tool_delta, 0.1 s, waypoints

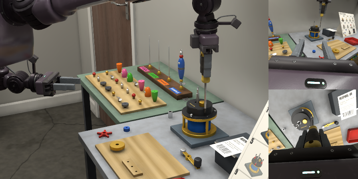R 199 447 1281, 0 100 0, 10 0 -99, 33. L -226 533 1444, 98 -1 -20, -20 0 -98, 49. Base. Camera 693, -1 36 93, 100 4 0

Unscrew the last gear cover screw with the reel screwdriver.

R516497500500500577467 L500500500500500500500 B500499501
